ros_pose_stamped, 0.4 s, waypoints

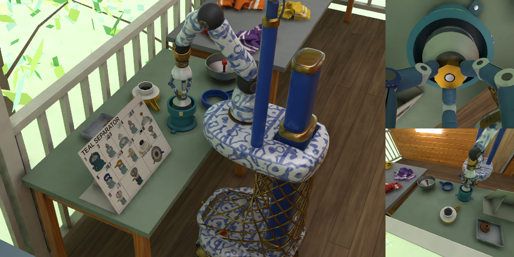R 390 -3 914, 1 1 -100, -97 -25 -1, 27, tips 0 -22 146, 18 11 146, -19 10 146. Base. Camera -616 1555 2242, 40 -66 -64, -85 -52 1
pose: {position: {x: 0.3898, y: -0.0029, z: 0.9137}, orientation: {x: -0.789, y: 0.614, z: 0.000, w: 0.007}}
gripper: {position: 0.0268}
thumb: {thumb_x: 0.0000, thumb_y: -0.0220, thumb_z: 0.1460}
index: {index_x: 0.0183, index_y: 0.0106, index_z: 0.1461}
middle: {middle_x: -0.0186, middle_y: 0.0099, middle_z: 0.1460}
base: {forward: 0.0000, left: 0.0000, turn_left: 0.000}

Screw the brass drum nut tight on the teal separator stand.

pose: {position: {x: 0.3897, y: -0.0041, z: 0.9153}, orientation: {x: -0.722, y: 0.692, z: 0.000, w: 0.007}}
gripper: {position: 0.0289}
thumb: {thumb_x: 0.0000, thumb_y: 0.0145, thumb_z: 0.1222}
index: {index_x: -0.0225, index_y: -0.0136, index_z: 0.1082}
middle: {middle_x: 0.0233, middle_y: -0.0131, middle_z: 0.1081}
